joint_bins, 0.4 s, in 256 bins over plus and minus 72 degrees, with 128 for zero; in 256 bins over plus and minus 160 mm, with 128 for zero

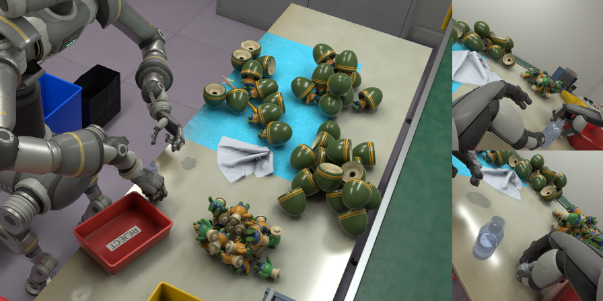R joints 123 56 -120 122 -143 42 -106, 620 -148 766, -4 10 -99, 94 34 0, 11, tips 13 28 104, 19 49 104, 4 53 105, -8 33 49, -18 35 44. L joints 46 44 -52 127 -11 -27 129, 574 -5 821, 17 -95 -26, -98 -18 0, 48, tips 13 -9 104, 20 -70 105, 5 -70 105, -8 -34 55, -18 -33 50. Torso joints 123. Camera 1159 -1114 1959, -25 70 -67, 90 43 11

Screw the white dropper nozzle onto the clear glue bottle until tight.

146 131 122 131 155 120 100 0 127 128 128 128 128 128 128 128 128 128 129 127 128 128 128 131 123 124 124 125 126 129 117 128 125 128 128 130 128 128 129 128 128 128 128 128 128 128 128
